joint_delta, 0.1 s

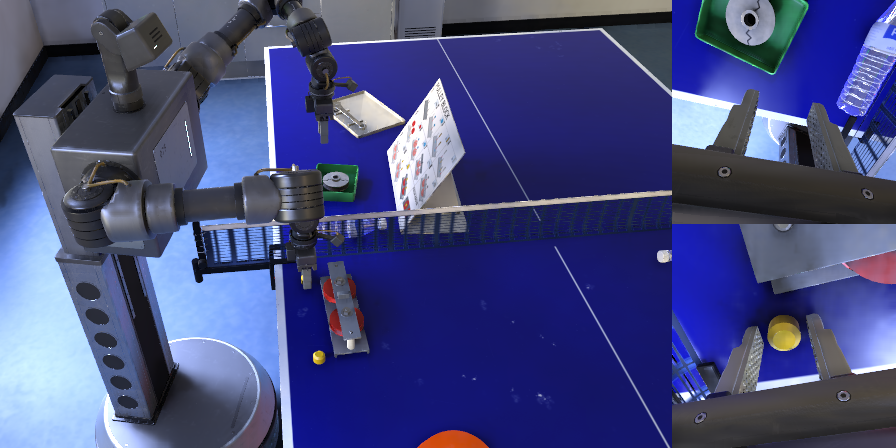R joints 93 -11 -121 98 -59 -1 1, 403 32 15, 0 0 -100, 29 -96 0, 40. L joints 133 57 -127 130 -76 17 -7, 399 380 232, 0 0 -100, 26 -96 0, 44. Torso joints 692. Camera 657 -1144 1160, -11 77 -63, 99 14 -1

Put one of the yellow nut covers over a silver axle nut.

R500500500500500500500478
